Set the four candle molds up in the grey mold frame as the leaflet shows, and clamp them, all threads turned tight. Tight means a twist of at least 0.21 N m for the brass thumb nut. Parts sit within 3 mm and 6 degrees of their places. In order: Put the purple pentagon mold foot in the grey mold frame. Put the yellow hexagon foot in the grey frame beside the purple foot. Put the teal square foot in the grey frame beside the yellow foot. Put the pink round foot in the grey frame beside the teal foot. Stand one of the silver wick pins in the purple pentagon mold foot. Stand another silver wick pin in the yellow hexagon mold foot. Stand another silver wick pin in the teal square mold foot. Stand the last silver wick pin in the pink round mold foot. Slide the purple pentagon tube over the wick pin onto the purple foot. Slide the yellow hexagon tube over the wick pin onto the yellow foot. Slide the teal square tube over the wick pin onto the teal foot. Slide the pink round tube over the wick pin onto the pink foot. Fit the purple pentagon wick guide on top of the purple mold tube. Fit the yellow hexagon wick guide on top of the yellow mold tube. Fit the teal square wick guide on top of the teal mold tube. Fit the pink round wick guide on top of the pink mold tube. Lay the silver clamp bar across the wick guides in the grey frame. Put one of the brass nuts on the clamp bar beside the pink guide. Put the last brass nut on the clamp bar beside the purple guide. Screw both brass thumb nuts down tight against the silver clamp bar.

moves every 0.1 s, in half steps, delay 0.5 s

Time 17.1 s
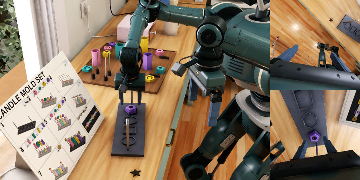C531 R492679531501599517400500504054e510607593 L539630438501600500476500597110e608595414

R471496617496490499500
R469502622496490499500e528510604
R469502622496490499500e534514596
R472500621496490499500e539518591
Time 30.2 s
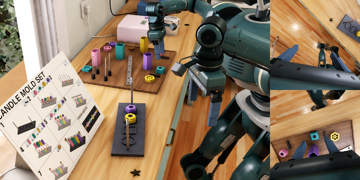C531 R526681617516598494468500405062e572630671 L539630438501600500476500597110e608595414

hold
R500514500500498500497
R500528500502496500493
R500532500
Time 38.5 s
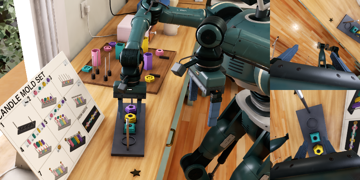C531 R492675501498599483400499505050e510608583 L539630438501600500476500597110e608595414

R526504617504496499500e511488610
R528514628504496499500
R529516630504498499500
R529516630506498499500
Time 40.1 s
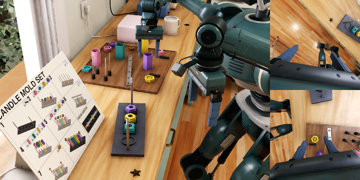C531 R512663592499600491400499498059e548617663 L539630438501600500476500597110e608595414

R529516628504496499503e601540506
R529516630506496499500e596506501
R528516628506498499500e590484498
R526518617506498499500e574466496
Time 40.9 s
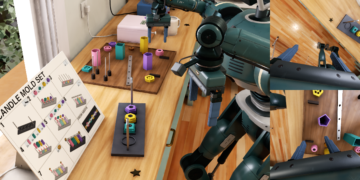C531 R524669647500600497400500493063e592637672 L539630438501600500476500597110e608594414

R504554511
R500528502
R500508500
hold
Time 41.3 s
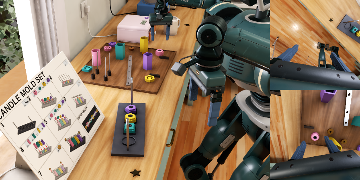C531 R528678664500600499400500492063e602631671 L539630438500600500476500597110e608594414

R500500500
hold
hold
R500514502500498500497
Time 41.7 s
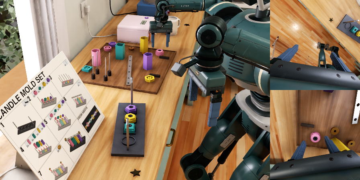C531 R528685666500600500400500492063e603631670 L539630438501600500476500597110e608595414

R498528502500498500494
R498532502
R500526502502500500497
R500524500e500504500
R500522500500500500500e500508500
R500512500
hold
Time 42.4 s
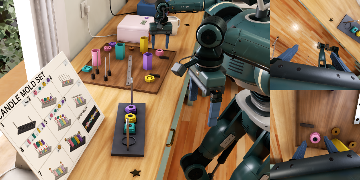C531 R528689666500600500400500491057e603631670 L539630438501600500476500597110e608595414

hold
R500500500500500500475
hold
hold
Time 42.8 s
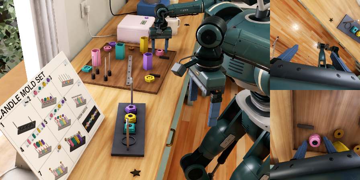C531 R528694666500600500400500492054e602632671 L539630438501600500476500597110e608595414

hold
hold
hold
R500474500
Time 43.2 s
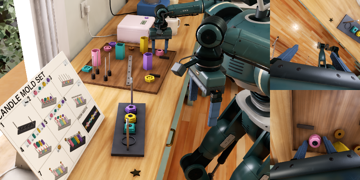C531 R528694666500600500400500492044e603631670 L539630438501600500476500597110e608595414

R500442500
R500408500e500502500
R500388498e491496502
R499388485e487472505
R494402466e481454504 Le500500500
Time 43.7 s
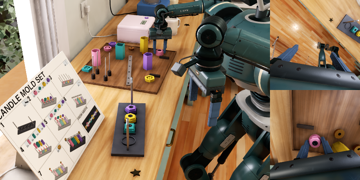C531 R528692666500600500400500491040e603631670 L539630438501600500476500597110e608595414

R484432436500502500500e473450505
R478462406e460452504
R476482387
R474492376498502500500
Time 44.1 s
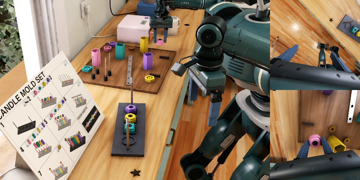C531 R528670665500600500400500492040e602629671 L539630438501600500476500597110e608595414

R472496374498504500500
R472496372
R472496374500502500500
R474496374500502500500
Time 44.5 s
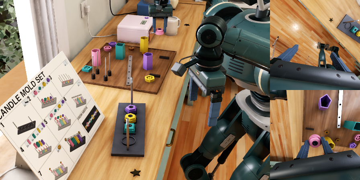C531 R524660647500600501400500492040e593620672 L539630438501600500476500597110e608595414

R474496374498504500500
R472496374e362520438
R472494374e369508421
R474494374500502502500e383492413
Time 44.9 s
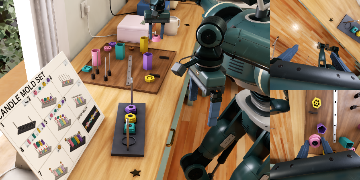C531 R519659623500600501400500494040e569623671 L539630438501600500476500597110e608595414

R474496374500504502500e402466409 Le500502500
R474494374e418452408
R474494374498502500500e427456396
R472496374498502500500e436470389
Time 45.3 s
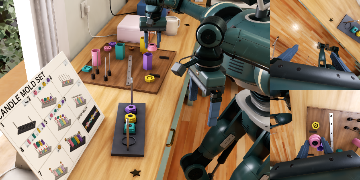C531 R513658595501600500400501496040e538628657 L539630438501600500476500597110e608594414

R472496374e446480383
R472494374498504502500
R472494374
R472496374
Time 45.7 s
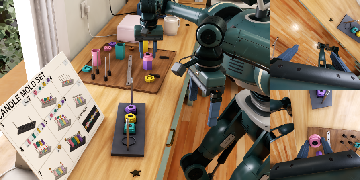C531 R508657568500600501400500498040e519620636 L539630438501600500476500597110e608595414

R472496374500502500500
R472496374
R472496374498502502500
R471496378498504502500
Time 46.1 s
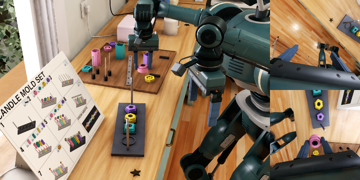C531 R502656541501600501400501501040e509616610 L539630438501600500476500597110e608595414

R473504389
R476516405498502502500
R482540429
R485566452
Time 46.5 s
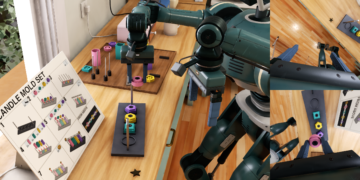C531 R497655513501600502400501502040e509614581 L539630438501600500476501597110e608595414

R488582477
R493588495
R496588501
R498586502
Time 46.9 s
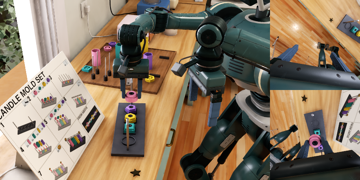C531 R492658489501600502400501504040e518615558 L539630438501600500476500597110e608595414

R500572500
R500554500
R500528500
hold
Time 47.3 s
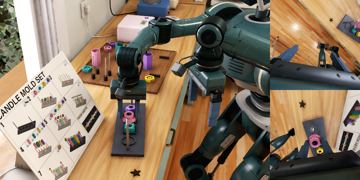C531 R491674486500600501400500504040e518624556 L539630438501600500476500597110e608595414

R500500500
hold
hold
R500504502
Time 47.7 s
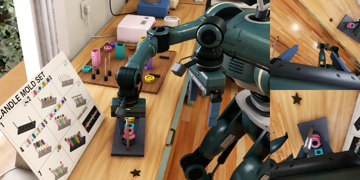C531 R491689486500600501400500504040e518630556 L539630438501600500476500597110e608595414

R497508504
R498512502502500500500
R500512500
R502512498
R500512500
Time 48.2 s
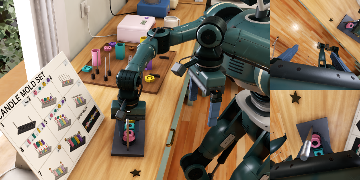C531 R491689486500600501400500504040e518631556 L539630438501600500476500597110e608595414

R500512500
R500508500
R500506500
hold
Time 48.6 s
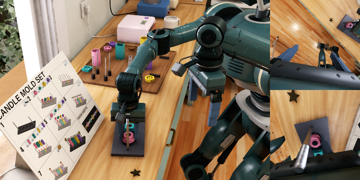C531 R491692486500600502400500504040e518632555 L539630438501600500476500597110e608595414

hold
R500506500500500498513
hold
hold
hold
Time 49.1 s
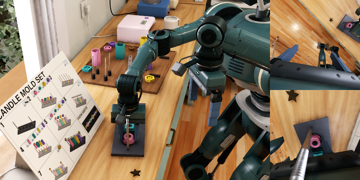C531 R491693486500600501400500504040e518633555 L539630438500600500476500597110e608595414

hold
hold
R500472500
R499444504
R495422517
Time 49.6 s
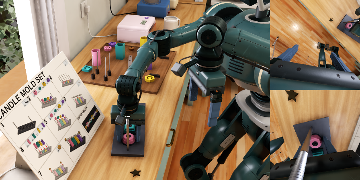C531 R491694486501600501400501504053e518633555 L539630438501600500476500597110e608595414

R489414536500500500496
R478430569500498500500
R471454596500496500497
R465470613
R464476619500498500500
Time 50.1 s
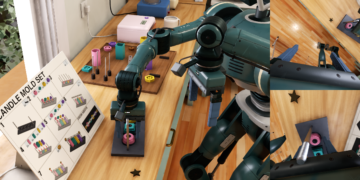C531 R490684488501600501400500504053e517628557 L539630438501600500476500597110e608595414

R464480619500496498500
R464480619500496498495
R464478621500496500500
R464478621
